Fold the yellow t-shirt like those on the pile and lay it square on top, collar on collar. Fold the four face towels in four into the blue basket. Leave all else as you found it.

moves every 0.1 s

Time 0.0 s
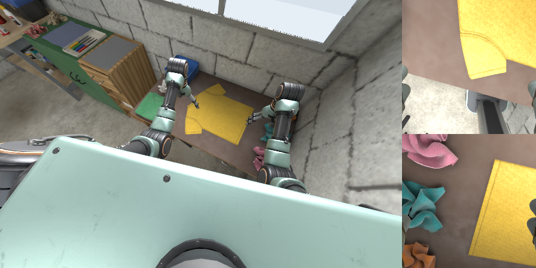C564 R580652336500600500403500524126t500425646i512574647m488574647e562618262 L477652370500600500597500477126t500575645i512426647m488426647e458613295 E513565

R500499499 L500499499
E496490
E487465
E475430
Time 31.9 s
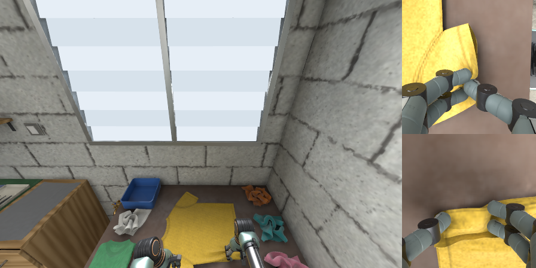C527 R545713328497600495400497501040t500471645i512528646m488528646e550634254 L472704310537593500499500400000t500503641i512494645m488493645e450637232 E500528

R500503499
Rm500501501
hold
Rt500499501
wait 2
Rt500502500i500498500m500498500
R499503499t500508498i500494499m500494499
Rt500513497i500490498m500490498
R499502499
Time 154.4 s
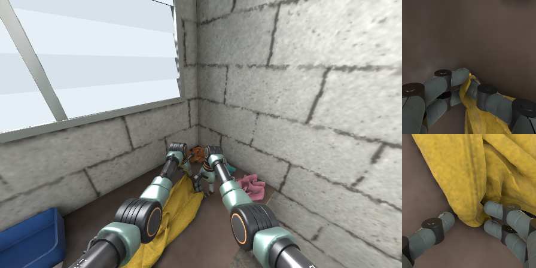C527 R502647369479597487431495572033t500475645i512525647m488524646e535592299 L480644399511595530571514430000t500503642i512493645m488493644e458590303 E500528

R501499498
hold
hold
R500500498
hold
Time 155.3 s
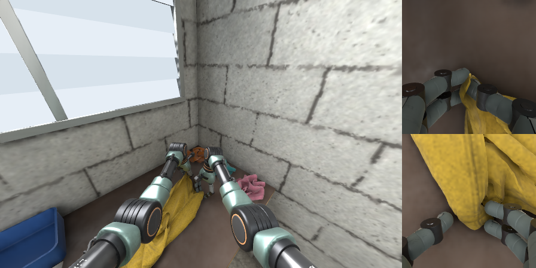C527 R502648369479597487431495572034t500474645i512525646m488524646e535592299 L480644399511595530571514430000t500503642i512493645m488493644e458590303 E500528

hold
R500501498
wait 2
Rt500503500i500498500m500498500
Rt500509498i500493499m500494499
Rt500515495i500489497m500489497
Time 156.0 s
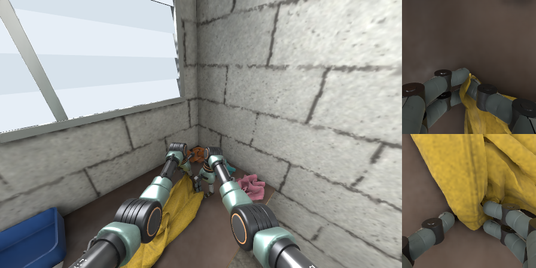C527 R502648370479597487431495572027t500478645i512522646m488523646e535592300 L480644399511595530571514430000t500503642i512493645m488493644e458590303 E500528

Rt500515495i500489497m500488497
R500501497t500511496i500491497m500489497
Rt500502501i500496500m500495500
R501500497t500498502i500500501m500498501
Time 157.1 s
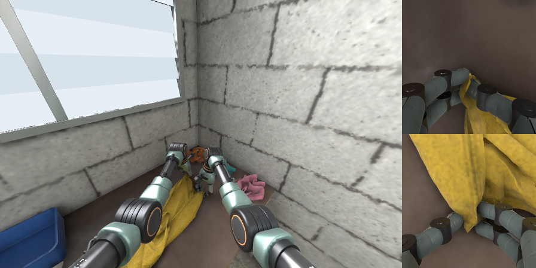C527 R502648370479597488431494572014t500485644i512516646m488514645e534592299 L480644399511595530571514430000t500503642i512493645m488493644e458590303 E500528

Rt500501500i500499500m500501501
Rt500509497i500493498m500495499
Rt500517493i500487495m500490496
R501501497t500517492i500486495m500488496
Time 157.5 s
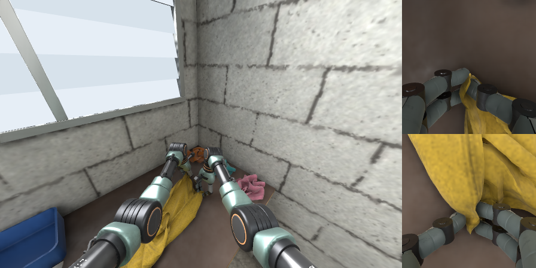C527 R502648370479597488431494572004t500491642i512512645m488513645e534592299 L480644399511595530571514430000t500503642i512493645m488493644e458590303 E500528

Rt500517491i500485494m500484494
Rt500512494i500488496m500487496
Rt500518490i500484493m500483493
Rt500519489i500483492m500482492
R501501498t500520488i500482491m500481491
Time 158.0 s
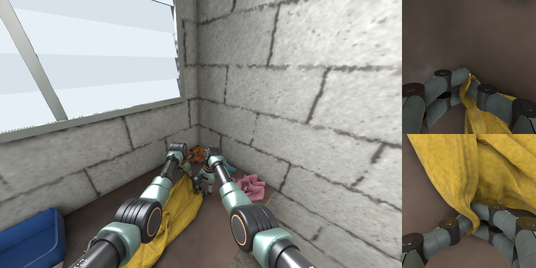C527 R502648369479597487431494572000t500495641i512509644m488509644e535592299 L480644399511595530571514430000t500503642i512493645m488493644e458590303 E500528

Rt500520488
Ri500481491
R501501497
hold
Rm500481491
Rt500520487
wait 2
R503495496499499500500 L499496499
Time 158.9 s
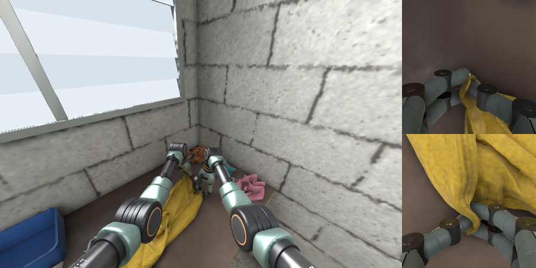C527 R502648369479597487431494572000t500496641i512509644m488508644e534592299 L480644399511595530571514430000t500503642i512493645m488493644e458590303 E500528

R505489495498499500500 L499493499501499500500
R506484496498500500500t500519489i500482492m500483492 L498491500502499501500
R506483495498500500500t500514493i500487494m500487494 L499492499
R509487492501500503500t500508497i500491497m500492497 L498493500
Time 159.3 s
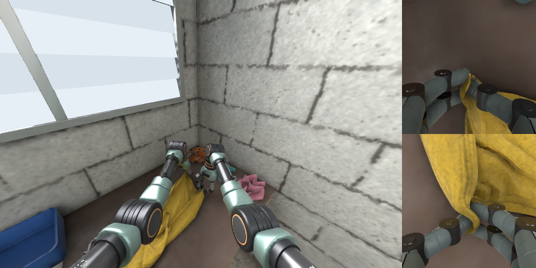C527 R504642368479597485430496571000t500495641i512508645m488508645e535592299 L480641399510594531571515431000t500503642i512493645m488493644e459591302 E500528

R513492489504501506500t500506498i500493498m500494498 L498495500501500501500
R517496485507501508500t500508497i500492497m500492497 L497496500
R518494484508501510500t500509496i500490496m500491496 L498496500
R519495483509502509500 L497496501501499501500
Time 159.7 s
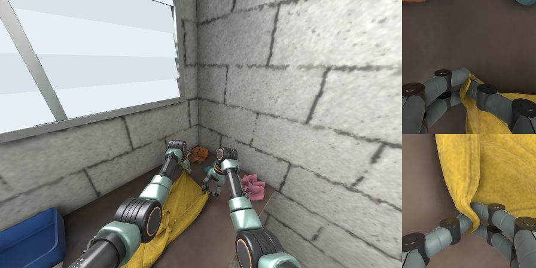C527 R510640363467594495433480571000t500495642i512509645m488508645e538607291 L478639401509594532571516431000t500503642i512493645m488493644e458590303 E500528

R518498484509502506500t500512494i500488495m500488495 L498498501
R518501484509501504500t500508496i500491496m500491496 L498500500501500501500
R516501485509501503500 L498500500501500501500
R514501487507502502500 L498500500
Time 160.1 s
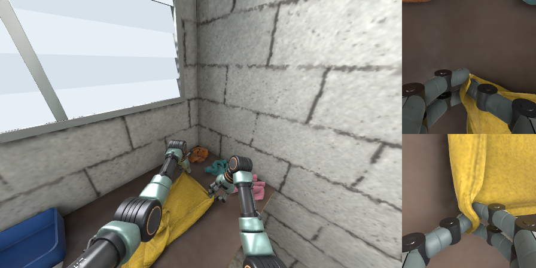C527 R517641357461592509436467569000t500495642i512509645m488508645e541618280 L478640401508594533571518432000t500504642i512493645m488493644e458589303 E500528

R508501492504501501500 L499499500501500500500
R503500497
Rt500509496i500489496
Rt500512494i500487495m500488495
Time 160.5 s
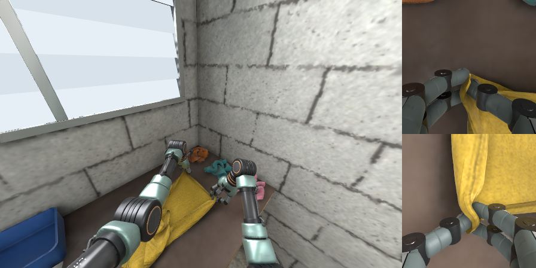C527 R519641356461591511437465569000t500495642i512509646m488508645e543621277 L478640402508594534571518432000t500504642i512493645m488493644e458589303 E500528

Rt500515491i500484493m500485493
Rt500518489i500482491m500483492
Rt500521487i500479490m500481490 L499499498
Rt500522486i500478489m500480489
Rt500523485i500477488m500479489
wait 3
R500503500499500498500 L500505498
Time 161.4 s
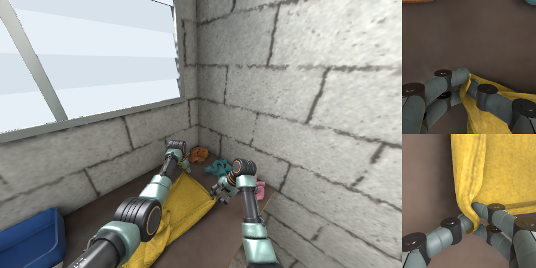C527 R519641356461591511437465569000t500496642i512509646m488508645e543621277 L477640402508594534571518432000t500504642i512493645m488493644e458590303 E500528

R500507501498500497500 L501511498499500501500
R500509502497500496500 L501514498498500501500
R500509503497499496500 L502512499
R496504506494499496500 L501508498499500500500
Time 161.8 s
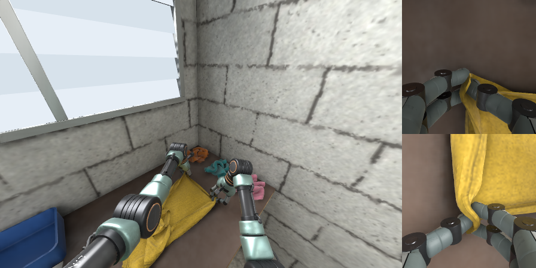C527 R519645357465594507435471570000t500496642i512509646m488507645e541620279 L478645402507594532571518432000t500504642i512493645m488493644e458587304 E500528

R491497510491499496500
R488493512490498495500 L500498498
R488494512490498495500t500519489i500481491m500483492
R489497509491499494500t500513493i500486494m500487494
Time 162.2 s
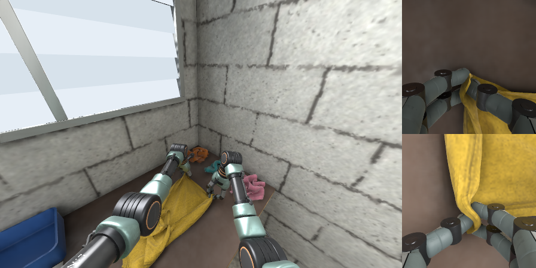C527 R515644362472596493432485572000t500496642i512509646m488507645e540609289 L478646402507595531571517432000t500504642i512493645m488493644e458586305 E500528

R490499508492499493500t500508496i500490496m500491496
R490500507493498492500
R491501507493498492500
R493501506495499493500
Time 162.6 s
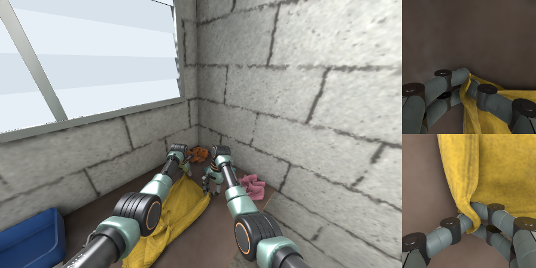C527 R511644365483597481429501571000t500496643i512509646m488507645e537596298 L478646402507595531571517432000t500504642i512493645m488493644e458586305 E500528

R495500504496499495500t500510495i500489495m500490496
R495500504497499496500m500491496
R496500502497500496500t500509496i500490496
Rt500510495i500489495m500490495
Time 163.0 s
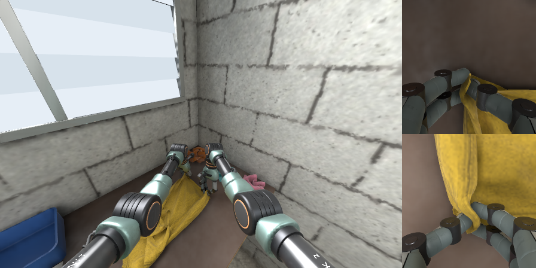C527 R509645367490596476429510570000t500496643i512509646m488507646e536580305 L478646401507595531571517432000t500504642i512493645m488493644e458586305 E500528

Rt500513493i500486494m500488494
Rt500509496i500490496m500491496
hold
hold
hold
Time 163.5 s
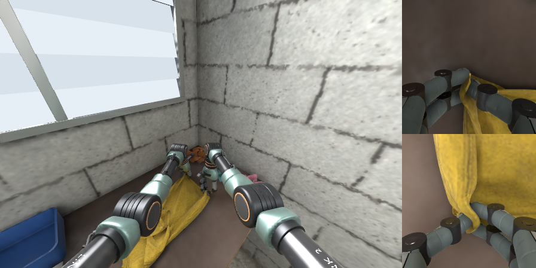C527 R509645368490596475429511570000t500496643i512509646m488507646e536578305 L478646401507595531571517432000t500504642i512493645m488493644e458586305 E500528

L500498497
L499498496
hold
hold
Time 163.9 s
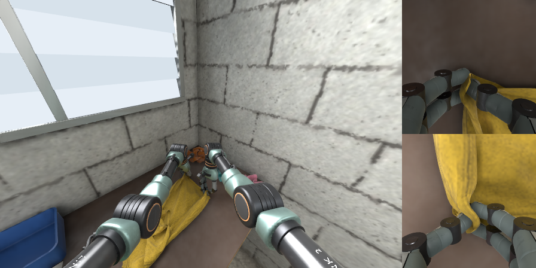C527 R509645368490596475429511570000t500496643i512509646m488507646e536578305 L478646401507595531571517432000t500504642i512493645m488493644e458587304 E500528

hold
Rt500507496i500491496m500493496
R501498497501500501500t500497500i500500499m500501499
Rt500486502i500509500m500510501
R500498496501500501500t500483503i500512501m500513502
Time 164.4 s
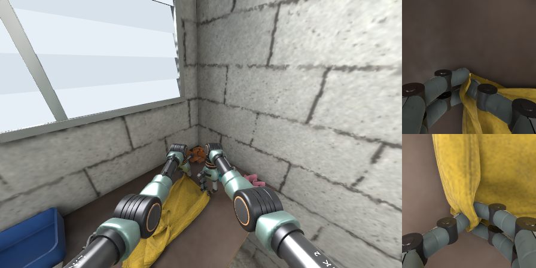C527 R509645368489597476429509570006t500489644i512512646m488511646e536581305 L478646401507595531571517432000t500504642i512493645m488493644e458587304 E500528

R500498496502500501500t500484502i500513501m500513501
Rt500492501i500507501m500507501
R501499497501500501500m500503500
R500498498501500501500
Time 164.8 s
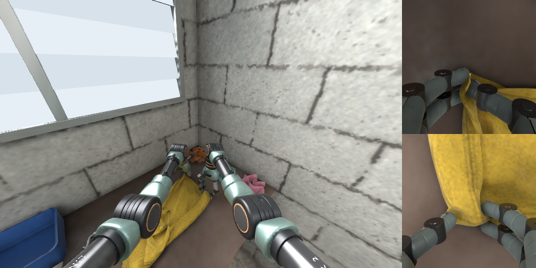C527 R509645367488597478429507570026t500477645i512521647m488521647e536586303 L478646401507595531571517432000t500504642i512493645m488493644e458587304 E500528

R500499498501500501500
R499498499502500501500t500496500i500504500m500504500
R497497502503501503500
R493496505504501504500t500497500
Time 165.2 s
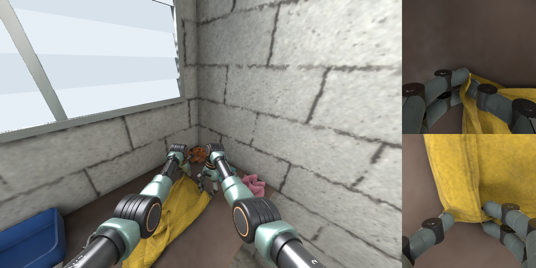C527 R507644369485597481430503571032t500474646i512524647m488524647e536588302 L478646401507595531571517432000t500504642i512493645m488493644e458587304 E500528

R492495507505501505500
R492494506505501505500t500497500i500504500m500504500
R500491501502500504500i500503500
R507486496499500503500
